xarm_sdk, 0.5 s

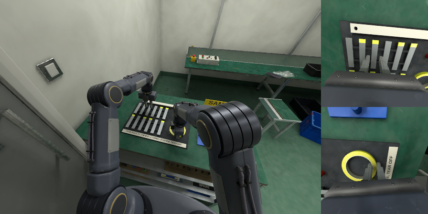R 452 15 20, 0 0 -100, -99 -12 0, 12. L 618 247 59, 0 0 -100, -3 -100 0, 27. Base. Camera 53 21 636, 69 17 -70, 24 -97 0
right.set_servo_cartesian([451.8, 14.6, 20.3, -180.0, -0.3, -83.2])
right.set_gripper_position(96)
left.set_servo_cartesian([617.9, 246.5, 59.2, 180.0, -0.2, -1.8])
left.set_gripper_position(208)
base.move(0.0, 0.0, 0.0)

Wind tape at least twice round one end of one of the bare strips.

right.set_servo_cartesian([446.9, 4.1, 90.0, -179.5, 3.7, -71.2])
right.set_gripper_position(0)
left.set_servo_cartesian([617.9, 253.1, 58.6, 180.1, -1.6, -1.8])
